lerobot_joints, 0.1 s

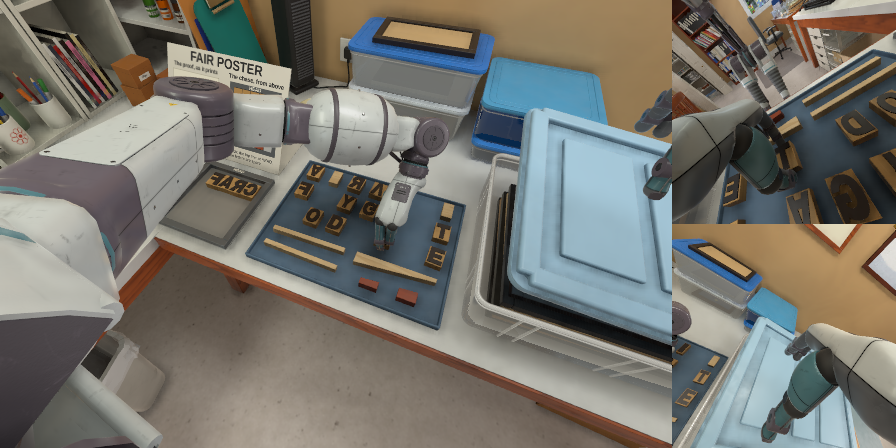R joints 92 49 -54 124 58 -99 60, 652 -168 1198, 0 0 -100, 100 0 0, 119, tips 21 -14 152, 30 130 154, 6 130 155. L joints 89 35 -90 83 106 -97 -122, 611 152 829, -2 1 -100, 99 16 -2, 28, tips 21 -25 153, 22 -91 154, 9 -54 86. Torso joints 504. Camera 165 37 1464, 52 30 -80, 50 -87 0
{"right_j1.pos": 92.0, "right_j2.pos": 49.4, "right_j3.pos": -53.5, "right_j4.pos": 123.7, "right_j5.pos": 57.8, "right_j6.pos": -99.5, "right_j7.pos": 60.4, "right_grip.pos": 100, "right_thumb_x.pos": 21.3, "right_thumb_y.pos": -13.6, "right_thumb_z.pos": 151.9, "right_index_x.pos": 29.9, "right_index_y.pos": 129.6, "right_index_z.pos": 153.6, "right_middle_x.pos": 5.8, "right_middle_y.pos": 130.3, "right_middle_z.pos": 154.5, "left_j1.pos": 88.5, "left_j2.pos": 34.9, "left_j3.pos": -89.8, "left_j4.pos": 83.4, "left_j5.pos": 106.0, "left_j6.pos": -97.0, "left_j7.pos": -122.1, "left_grip.pos": 23, "left_thumb_x.pos": 21.3, "left_thumb_y.pos": -24.5, "left_thumb_z.pos": 153.0, "left_index_x.pos": 22.2, "left_index_y.pos": -90.6, "left_index_z.pos": 154.4, "left_middle_x.pos": 8.8, "left_middle_y.pos": -54.4, "left_middle_z.pos": 86.0, "t1.pos": 503.6}

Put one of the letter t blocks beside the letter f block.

{"right_j1.pos": 92.2, "right_j2.pos": 49.2, "right_j3.pos": -53.5, "right_j4.pos": 123.7, "right_j5.pos": 57.8, "right_j6.pos": -99.7, "right_j7.pos": 60.5, "right_grip.pos": 100, "right_thumb_x.pos": 21.2, "right_thumb_y.pos": -13.5, "right_thumb_z.pos": 151.9, "right_index_x.pos": 30.0, "right_index_y.pos": 129.5, "right_index_z.pos": 153.6, "right_middle_x.pos": 5.7, "right_middle_y.pos": 130.2, "right_middle_z.pos": 154.5, "left_j1.pos": 90.2, "left_j2.pos": 38.6, "left_j3.pos": -88.6, "left_j4.pos": 86.8, "left_j5.pos": 108.4, "left_j6.pos": -96.1, "left_j7.pos": -117.3, "left_grip.pos": 11, "left_thumb_x.pos": 22.3, "left_thumb_y.pos": -36.4, "left_thumb_z.pos": 151.2, "left_index_x.pos": 23.8, "left_index_y.pos": -79.0, "left_index_z.pos": 152.5, "left_middle_x.pos": 8.8, "left_middle_y.pos": -54.4, "left_middle_z.pos": 82.0, "t1.pos": 502.9}
